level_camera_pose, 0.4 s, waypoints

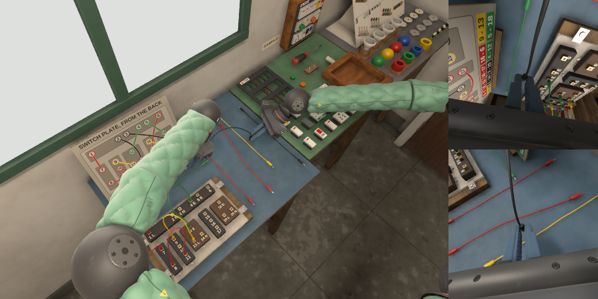R 125 957 634, -67 71 -24, -33 0 94, 7. L -99 901 490, -28 92 -26, 68 0 -73, 7. Base. Camera 1028, 2 86 52, 100 -2 0
R531739408433571476467500594007 L475725373472592474568500427007 B500500500

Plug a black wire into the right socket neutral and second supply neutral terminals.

R525734383431571483475500597000 L464706362507600504553500415000
